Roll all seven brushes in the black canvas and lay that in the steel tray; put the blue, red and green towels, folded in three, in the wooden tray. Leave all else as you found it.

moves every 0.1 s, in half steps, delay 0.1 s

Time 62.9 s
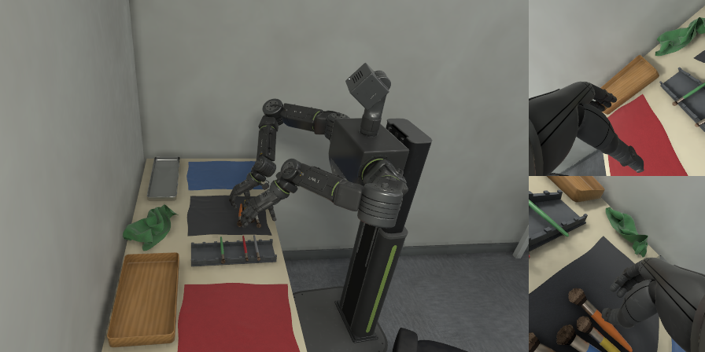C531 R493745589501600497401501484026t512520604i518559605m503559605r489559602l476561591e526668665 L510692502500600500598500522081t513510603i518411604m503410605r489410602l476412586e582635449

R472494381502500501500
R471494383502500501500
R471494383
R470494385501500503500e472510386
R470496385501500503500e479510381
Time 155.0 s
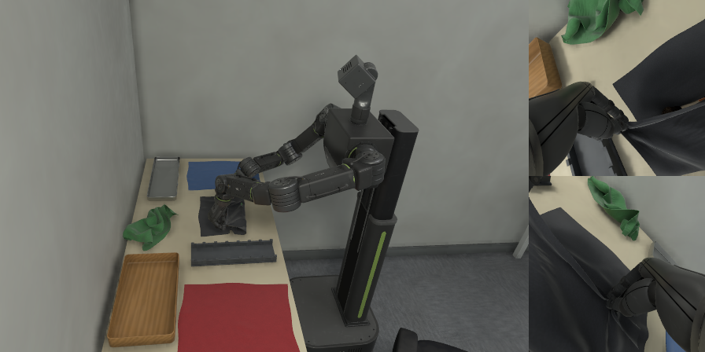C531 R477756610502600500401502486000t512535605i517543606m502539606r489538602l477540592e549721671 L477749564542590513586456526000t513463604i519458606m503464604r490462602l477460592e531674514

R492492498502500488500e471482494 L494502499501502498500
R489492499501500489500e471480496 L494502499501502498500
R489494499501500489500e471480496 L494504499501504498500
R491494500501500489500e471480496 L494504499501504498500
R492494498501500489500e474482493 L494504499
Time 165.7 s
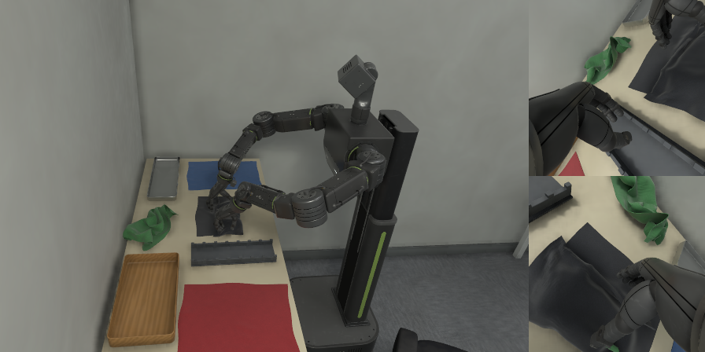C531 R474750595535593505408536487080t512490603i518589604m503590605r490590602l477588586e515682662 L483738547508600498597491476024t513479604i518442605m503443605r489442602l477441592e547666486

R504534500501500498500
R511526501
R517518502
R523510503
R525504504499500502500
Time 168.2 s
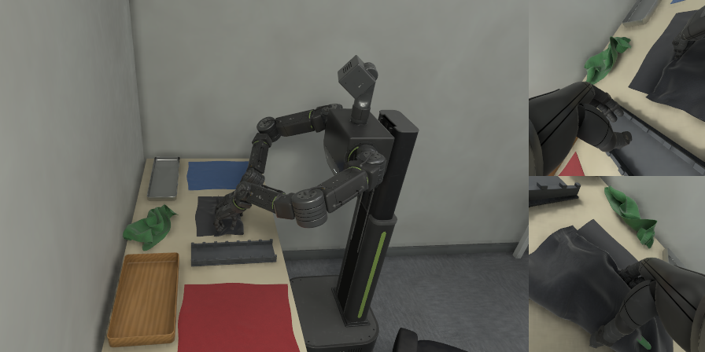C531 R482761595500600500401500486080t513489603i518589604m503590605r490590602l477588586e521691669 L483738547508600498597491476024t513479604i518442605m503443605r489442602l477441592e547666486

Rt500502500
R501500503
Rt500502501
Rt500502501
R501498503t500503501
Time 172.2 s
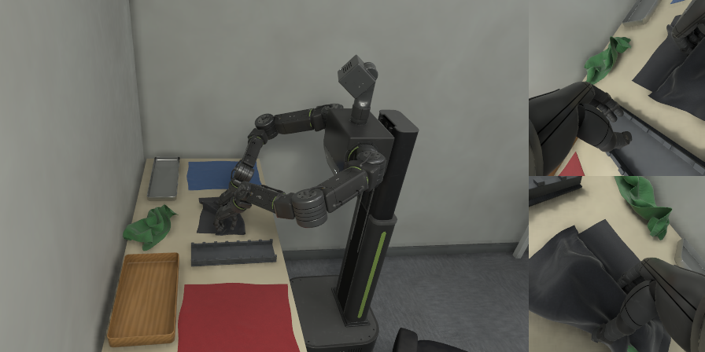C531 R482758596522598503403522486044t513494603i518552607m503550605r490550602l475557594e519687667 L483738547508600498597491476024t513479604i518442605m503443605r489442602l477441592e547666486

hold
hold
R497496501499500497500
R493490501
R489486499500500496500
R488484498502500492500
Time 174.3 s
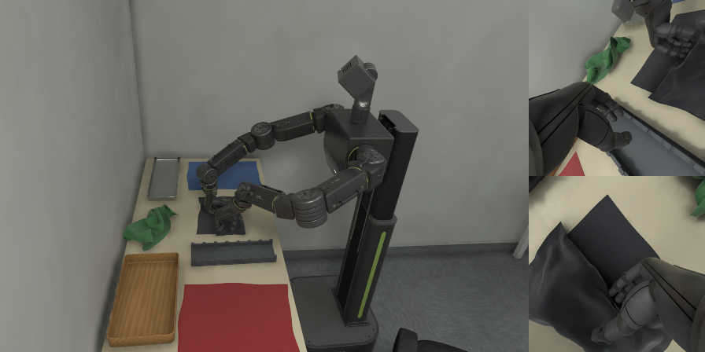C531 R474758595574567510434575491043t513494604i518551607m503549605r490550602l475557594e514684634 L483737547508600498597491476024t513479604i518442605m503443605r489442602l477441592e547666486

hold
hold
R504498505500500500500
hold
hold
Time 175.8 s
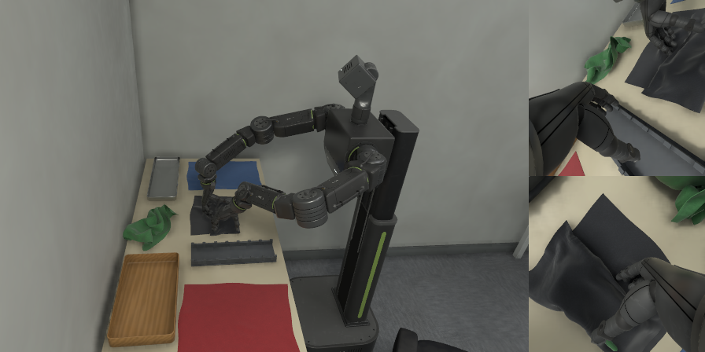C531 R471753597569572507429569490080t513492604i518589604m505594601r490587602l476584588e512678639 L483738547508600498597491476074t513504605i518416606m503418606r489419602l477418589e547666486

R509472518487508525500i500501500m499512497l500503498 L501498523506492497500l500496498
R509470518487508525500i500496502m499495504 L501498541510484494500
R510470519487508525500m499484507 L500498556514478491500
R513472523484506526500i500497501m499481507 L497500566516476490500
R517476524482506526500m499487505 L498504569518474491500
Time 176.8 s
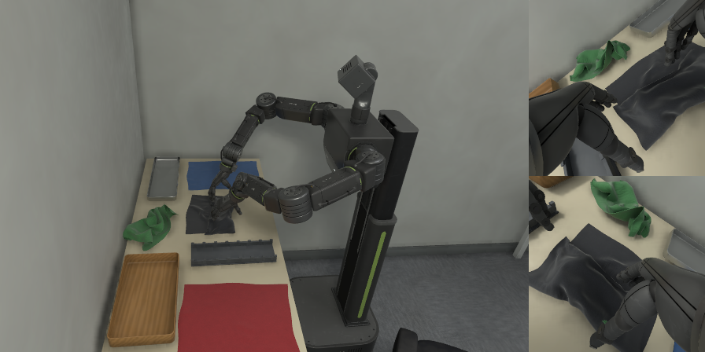C531 R475744606533592480406531487080t513489603i517587605m503590605r490590602l477585587e517665676 L481739570516596521599484502081t513510603i518413605m503410606r489410602l477412586e538672498

R518490514487502516500 L500514556514480494500
L500512547514482496500
L501508537511486497500
L500504521
hold
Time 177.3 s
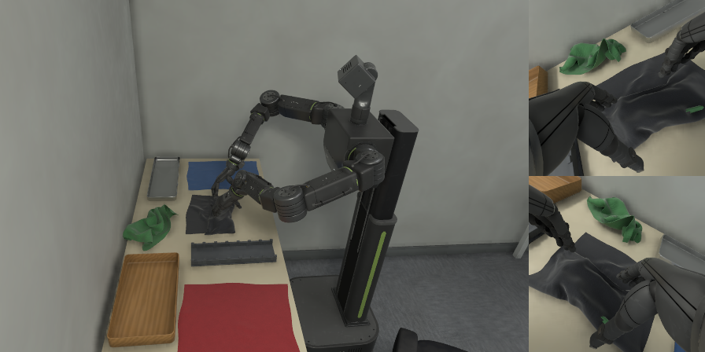C531 R477743608524593472403521486080t513489603i517587605m503590605r490590602l477586587e522665684 L481742581516593533597479513081t513510603i518413605m503410606r489410602l477412586e535678505

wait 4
R504498497
hold
hold
R504500497
hold
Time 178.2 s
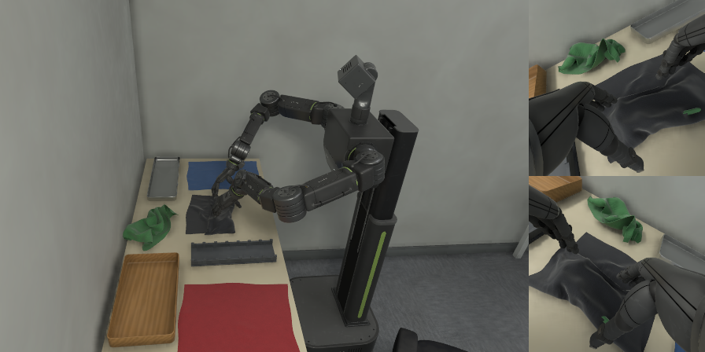C531 R478743608524593472403521486080t513489603i517587605m503590605r490590602l477587586e522665684 L481742582516593534597479513081t513510603i518413605m503410606r489410602l477412586e535678506

hold
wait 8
R500502500502500505500 L500504500498502504500
R500506500503500508500 L496508503496506507500
R499512502505498512500 L494512503492510511500
R498514504506498514500 L491514504491512513500
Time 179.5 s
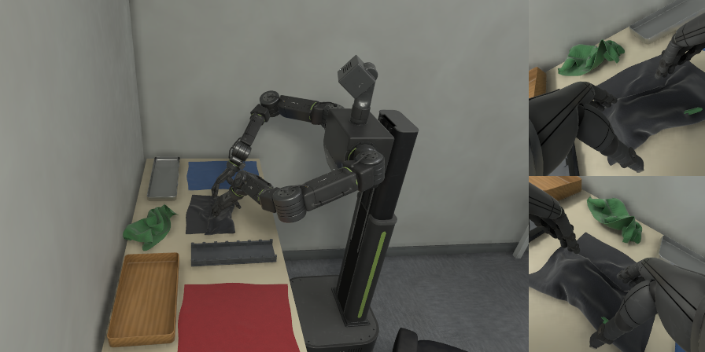C531 R477744608521594473403518486080t513489603i517588605m503590605r490590602l477587586e522666684 L480743582514594532598482512081t513510603i518413605m503410606r489410602l477412586e534679507

R498516504508498515500 L491516504490512515500
R499516502505498516500 L490516506491512513500
R497516501505498516500 L490516506491512513500
R497516501507498517500 L490516506493512514500
R499518502508498515500 L491518504492514516500
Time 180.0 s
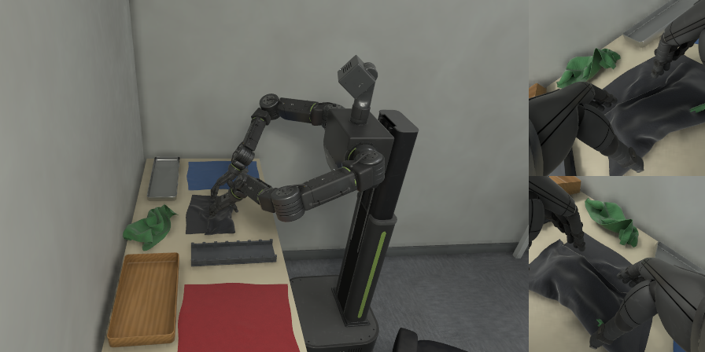C531 R476748609511597478401508485080t513489603i517588605m503590605r490590602l477587586e522669684 L477747583507597524600492503081t513510603i518413605m503410606r489410602l477412586e534680510

R499518502506498514500 L491518504490512515500
R499524502505500512500 L494524503492510511500e496508516
R499528502504500509500 L496528503495506509500
R502530501 L500530500497504505500
R504526500e497514489 L502526501
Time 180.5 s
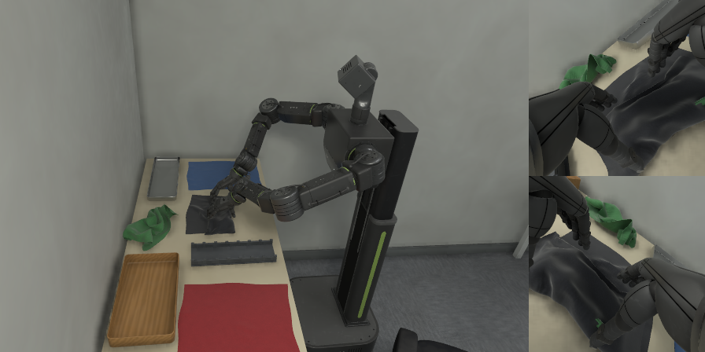C531 R475753609502598482401499485080t513489603i517588605m503590605r490590602l477587586e522674683 L475753584500598518600501496081t513510603i518413605m503410606r489410602l477412586e533682512

R504522500e497510492 L503522499
R505520498e497510492 L504520500
R503520499e499514493 L504522500
R503520499e499514493 L503520499
Re499512493 L503514499
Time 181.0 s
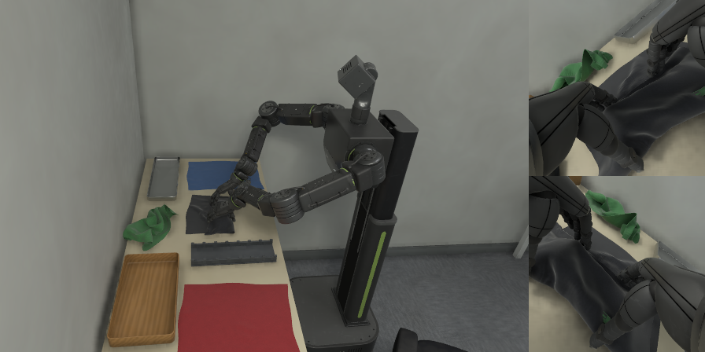C531 R475758609502598483401499484080t513489603i517588605m503590605r490590602l477587586e522677682 L475758584499598517600502495081t513510603i518413605m503410606r489410602l477412586e534686514

R503506499
R503500499
hold
hold
Ri501503499m500493501r500496501l500495503
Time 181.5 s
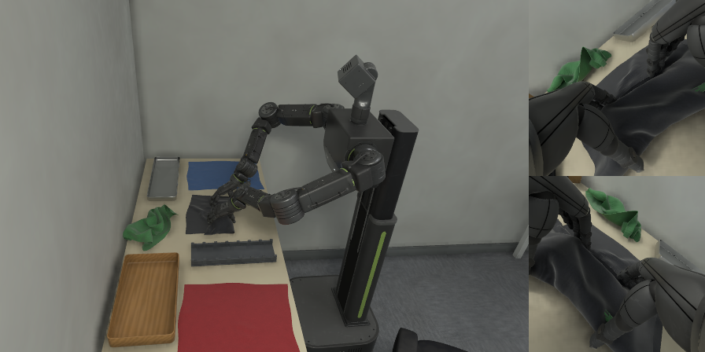C531 R475760609501598483401499484080t513489603i517588605m503590605r490590602l477587586e522678681 L475760584499598518600502495081t513510603i518413605m503410606r489410602l477412586e534687514

Ri501497501m500492501r499492502l498493504
Ri502492502m499492501r497492502l498493503
Ri503492502m498495501r497492501l498493503
Ri502492502m499495501r497492501l498493503
Ri501492501m500495501r499492501l499493502
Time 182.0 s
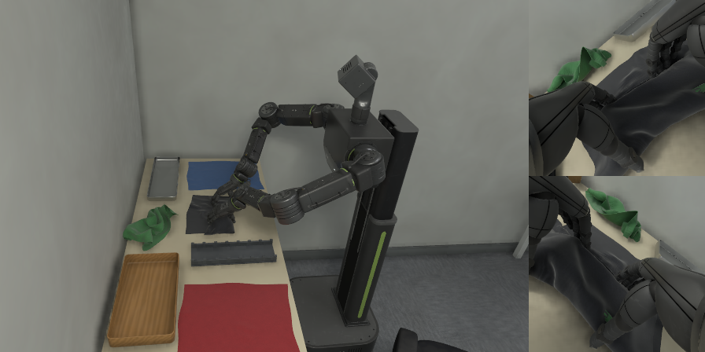C531 R475760609501598483401499484079t513489603i520581606m502581606r487580604l474577591e522678681 L475760584499598518600502495081t513510603i518413605m503410606r489410602l477412586e534687514

Ri500492501m500495501r500492500l499493502
Ri500492501m500495501r501492500l499494501
Ri499492500m500495501r501492500l497498500
Ri499492500m500495500r501493500
Ri499492500m500494500r501493500
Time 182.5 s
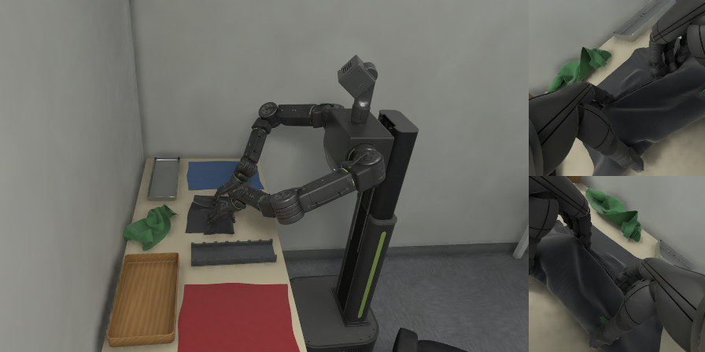C531 R475760609501598483401499485070t513489603i520570608m502574608r487567605l473565594e522678681 L475760584499598518600502495081t513510603i518413605m503410606r489410602l477412586e534687514

Ri499492499m500494500r501494500
Ri499493500m500495501r500494500
Ri499494499m501495500r500494499 Li500497499m500504500r500504501l500504502
Ri500497500m501494500r501494499 Li501500500m500508501r500508502l498507504
Ri500496500m500494499r501494499 Li501508502m500508501r498508502l498507504
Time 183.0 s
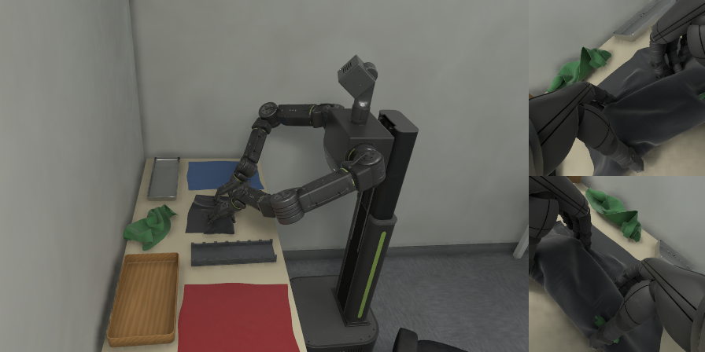C531 R475760609501598483401499485061t513489603i519560607m502565608r488557604l472565594e522678681 L475760584499598518600502495081t513511603i518412604m503412606r489412602l477415587e534687514

Rm500494499r501495499 Li503508502m498506501r497508501l498507503
Rm500495500r501495499 Li502508502m498506501r497508501l498507503
Rm500495500r501495499 Li501508501m499505501r498508501l499507502
Rm500495500r500495499 Li500508501m500505501r500508500l499507502
Rm501494499 Li500508501m500506501r501508500l499507502
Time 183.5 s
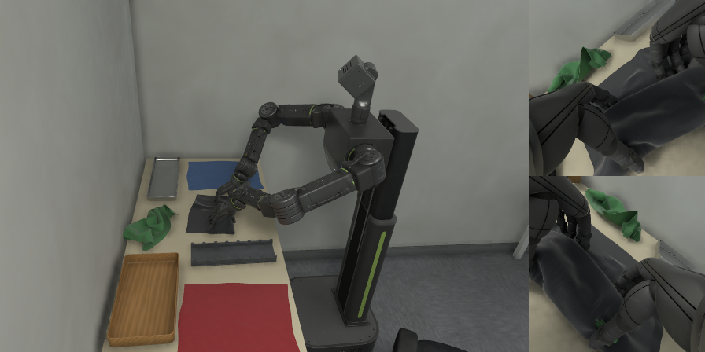C531 R475760609501598483401499485058t513488603i519559608m502557608r489549602l472565594e522678681 L475760584499598518600502495076t513511603i520424607m501421607r486426605l473426592e534687514

Rm501494499r500498500 Li499508500r501508500l499507501
Rm501494499r501497500 Li499508500m500506500r501507500l500507501
Rm500494498r501498500 Li499508500m501506500r501506500l501506501
Rm500495498 Lm501506500r501506500l502506500
Rr500501500 Li500506500m500505501r501506500l501504500
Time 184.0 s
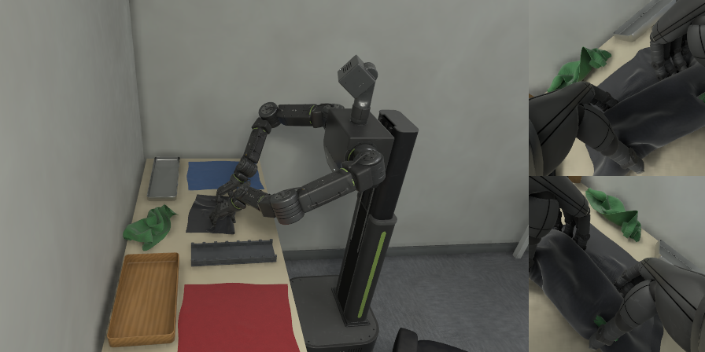C531 R475760609502598483401499484052t513488603i519557607m503548606r490545602l472566594e522678681 L475760584499598518600502495066t513511603i519435608m502430608r487437604l473436594e534687514

Li500506499m500505500r501506500
Li499506499m500506500r501506499l501503500
Li499505499m500506499r501506499
Li499504500m500506500r500506499
Li500504500m501506499r500505499
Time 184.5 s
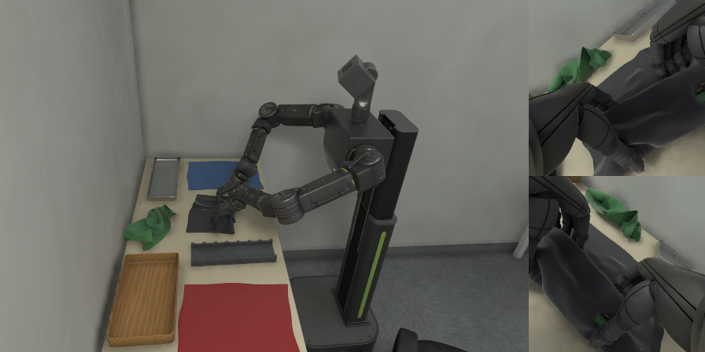C531 R475760609501598483401499484050t513489603i519557607m503546605r490546602l472566594e522678681 L475760584499598517600502495058t513511603i518443607m502438608r489446604l475442594e534687514

Li500504500m501505500r500505499
Li500505499m501506499r501505499
Rl500501500 Li499506499m500505499
Li499506499m500506499
Li499505499m500506499
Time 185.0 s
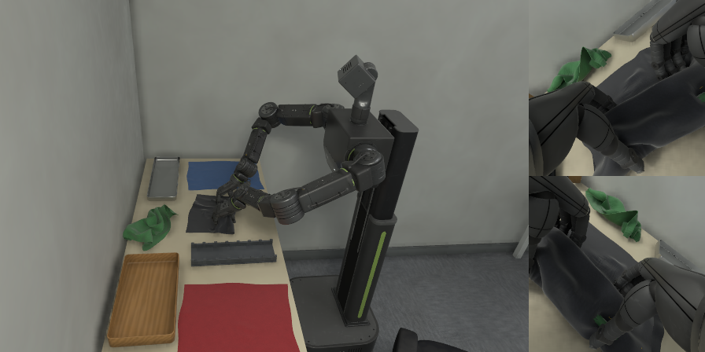C531 R475760609501598483401499484050t513489603i519557607m503546605r490546602l472567594e522678681 L475760584499598518600502495051t513511603i518450607m503447607r489453602l475443594e534687514

Lm500506499
Rl500499500
Li500503499m500503499
Rl500499500
Rt501508502l501497500
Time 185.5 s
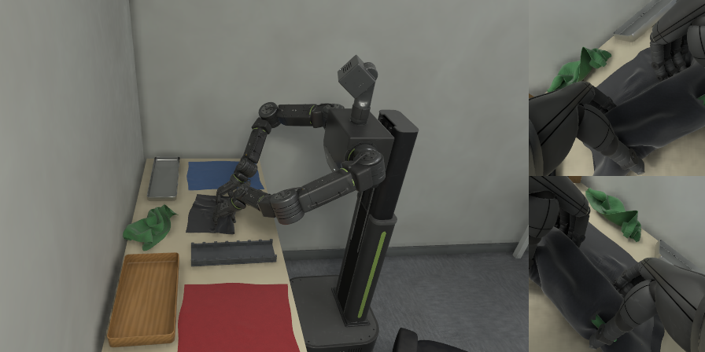C531 R475760609501598483401499484050t513489603i519557607m503546605r490546602l472566594e522678681 L475759584499598518600502495047t513512603i517452606m503454606r490454602l475443594e534687514

Rt502509502
Rt501508501l502497500
Rt501508501l502496500
Rt501509501m500499500
Rt501511501m500497500l501497500
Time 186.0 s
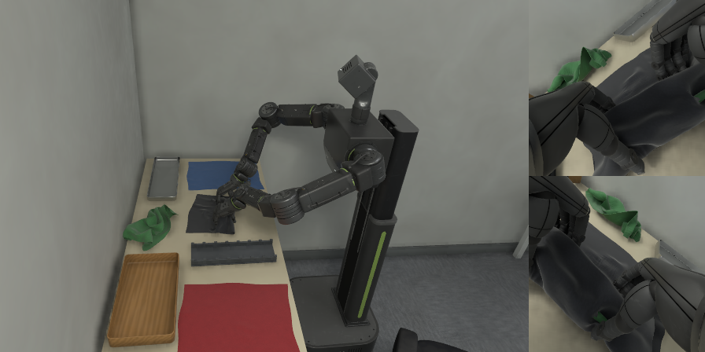C531 R476760609501598483401499484043t514496604i519557607m503547605r490546602l474561594e522678681 L475759584499598518600502495047t513512603i518452606m503454605r490454602l475443594e534687514

Rt501513500l501498500
Rt500515500m500495499
Rt500518500m500494498
Rt500519499m501494497
Rt499515498m501497498
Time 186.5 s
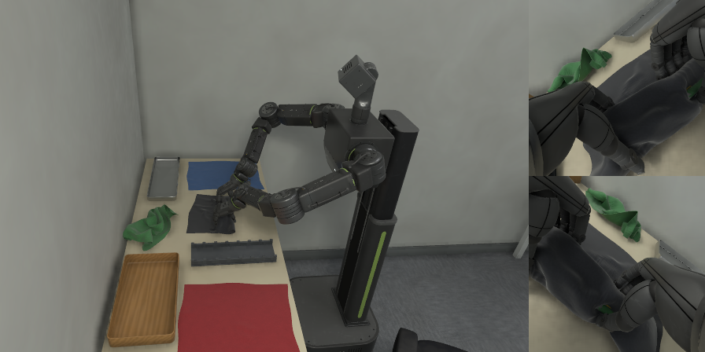C531 R475759609501598483401499484027t515511605i519557607m503545606r490546602l475559594e522678681 L475759584499598518600502495046t513512603i518454605m503454605r490454602l475443594e534687514

Rt498510499m501499499
Rt497503500m500499499
hold
hold
Rt496490499
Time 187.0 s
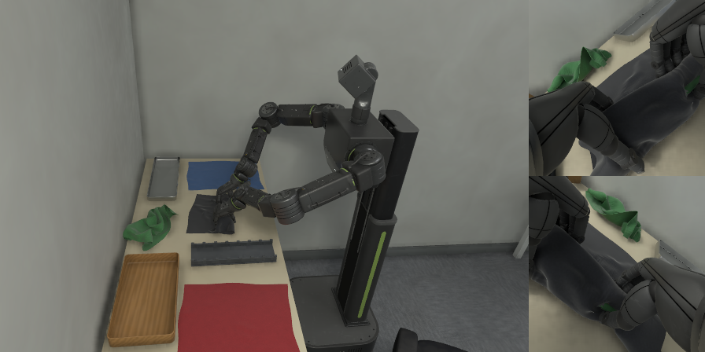C531 R475759609501598483401499484025t513514605i519557607m504546606r490546602l475558594e522678681 L475759584499598518600502495045t513512603i517454605m503454605r490454602l475443594e534687514

Rt496488499m499498499
Rm499498498
Rt499498500l500499500
Rt501504500
Rt501506500m501501501
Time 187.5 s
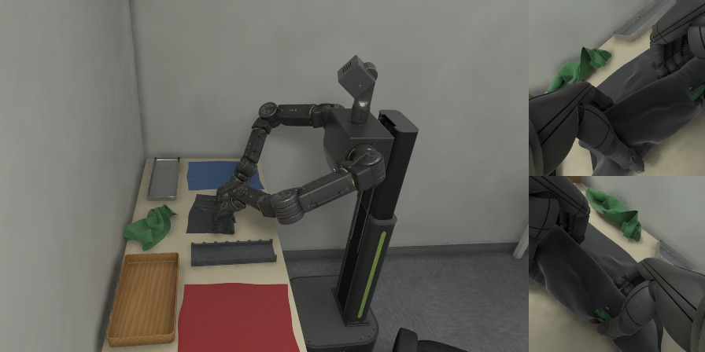C531 R475760609501598483401499484035t510503604i519557607m503544604r490546602l475558594e522678681 L475760584499598517600502495045t513511603i517454605m503454605r490454602l475443594e534687514

Rt502506500
Rt502507501m501501502
Rt502507501
Rt501507501m500501501
Rt501504501
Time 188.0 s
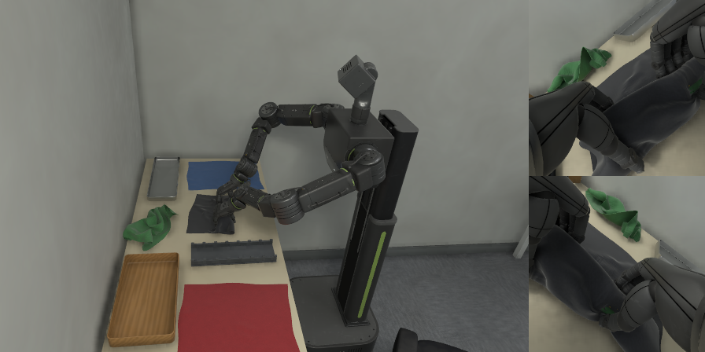C531 R475760609501598483401499484028t511511605i519557607m504546606r490546602l475558594e522678681 L475759584499598518600502495045t513511603i517454605m503454605r490454602l475443594e534687514

Rt501500500m500499499
Rt500494500m499498498
Rt499490499m499497498
Rt499488498m499497498
Rt499498499m500499500
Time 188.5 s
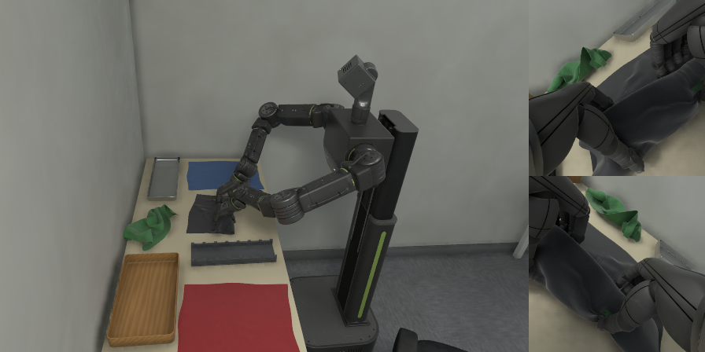C531 R475760609501598483401499484033t511505605i519557607m503545604r490546602l475558594e522678681 L475759584499598518600502495045t513511603i517454605m503454605r490454602l475443594e534687514

Rt500505500m501501501
Rt500507500
Rm501501501
Rt501506500m501501501
Rt501506500m500501500
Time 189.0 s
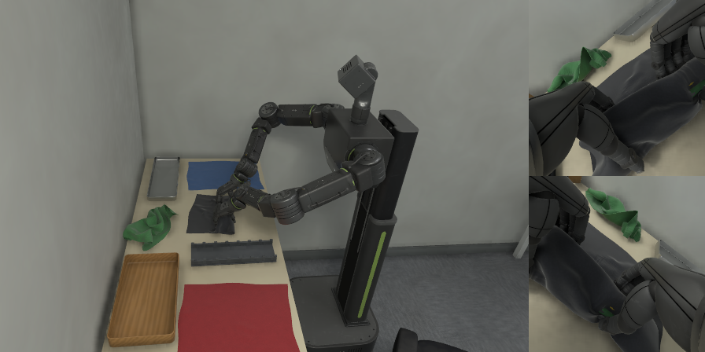C531 R475760609501598483401499484031t511508604i519557607m504546605r490546602l475558594e522678681 L475759584499598518600502495045t513511603i517454605m503454605r490454602l475443594e534687514

Rt501504501
Rt501503501m499500499
hold
Rt500499500m499498499
Rt499495500m500497499 Lt501493502
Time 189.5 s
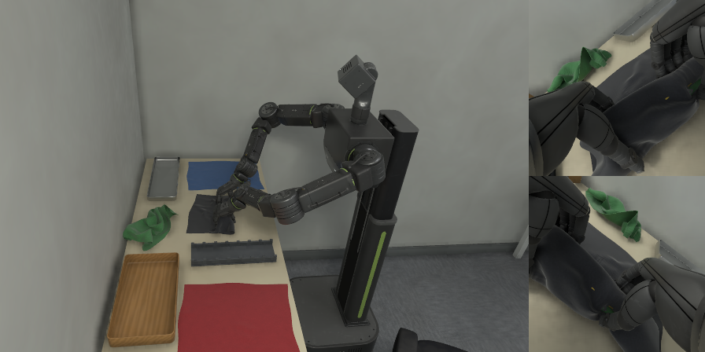C531 R476760609501598483401499484028t511511605i519557607m503547605r490546602l475558594e522678681 L475759584499598518600502495045t513511603i517454605m503454605r490454602l475443594e534687514

Rt499492499 Lt502492502
Rm501497500
Rt500500499m501499501 Lt501493501
Rt501504500m501500501 Lt501493501
Rt501505500m501502501 Lt501492501
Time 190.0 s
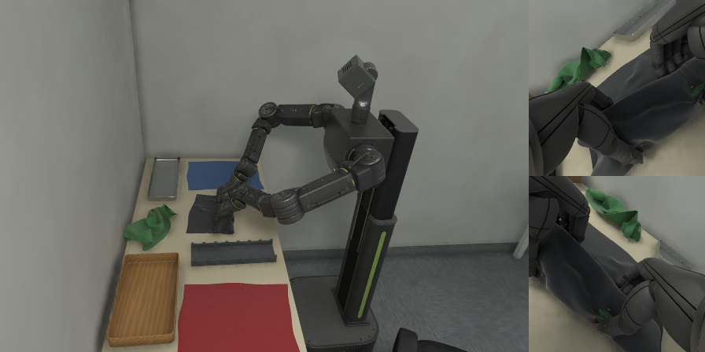C531 R475760609501598483401499484033t511505604i519557607m504544605r490546602l475558594e522678681 L475759584499598518600502495038t514505604i517454605m503454605r490453602l475443594e534687514

Rt501506500m500503500 Lt501491500
Rt501506501m499504500 Lt501491500
Rt501506501 Lt501491500
Rt501506501m499500499
Rt501503501m499497498
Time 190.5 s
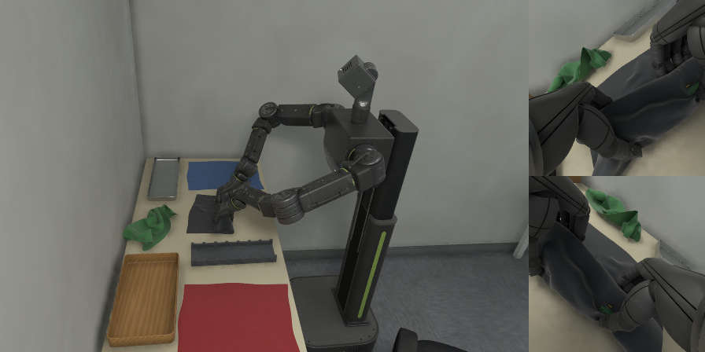C531 R476760609501598483401499484030t511511605i519557607m503549606r490547602l475558594e522678681 L475759584499598518600502495034t517500604i518453606m503454606r489452603l475443594e534687514

Rt500498500m500494498
Rt500494500m500495499
Rt499491499m501496500
Rt499492498m501496500
Rt499499499
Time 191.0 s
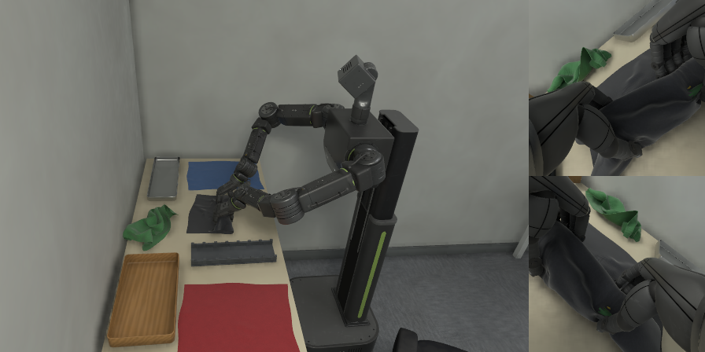C531 R475760609501598483401499484034t511504605i519557607m503545605r490546602l475558594e522678681 L475759584499598518600502495033t517499604i518453606m503454606r489452603l475443594e534687514

Rt500505499m501499500
Rt500507500m501502500
Rt500506500m501504500
Rt501508500m500504500
Rt501507501m499503500
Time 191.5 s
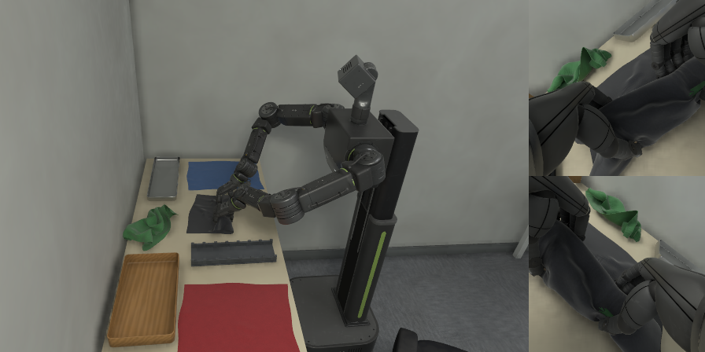C531 R476760609501598483401499484031t511508604i519557607m504546606r490546602l475558594e522678681 L475759584499598518600502495032t517498604i518453606m503454606r489452603l475443594e534687514

Rt501506501
Rt501505501m499498499
Rt501501500m499494498
Rt500496500m499495499
Rt499492499
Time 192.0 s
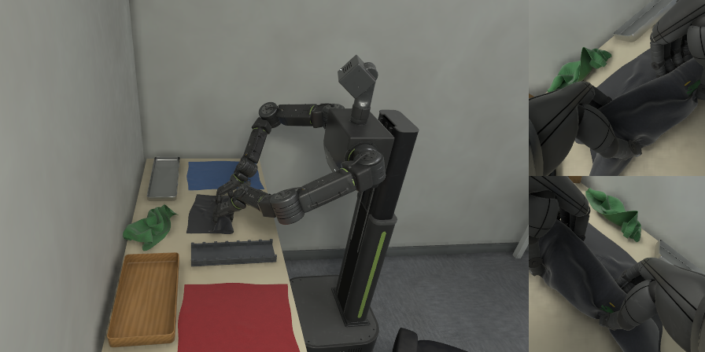C531 R475760609501598483401499484028t511511605i519557607m502547605r490546602l475558594e522678681 L475759584499598518600502495032t517498604i518453606m503454606r489452603l475443594e534687514

Rt499491499m501496500
Rt499494499m501496499
Rt500502500
Rt500506500m501500499
Rm501502500
